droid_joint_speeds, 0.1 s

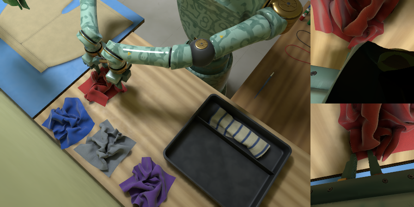R joints 92 45 -88 92 112 -99 -12, 560 -246 18, 0 2 -100, 100 -1 0, 26. L joints 99 -18 -97 42 122 -100 13, 561 -113 40, 0 1 -100, -98 -21 0, 27. Torso joints 214. Base. Camera 856 305 933, -32 -26 -91, -65 76 1

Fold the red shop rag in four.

[0.00, 0.00, 0.00, 0.00, 0.00, 0.00, 0.00, 0.77, 0.02, -0.05, -0.02, -0.13, 0.12, -0.03, 0.57, 0.75, 0.000, 0.000, 0.000, 0.00]
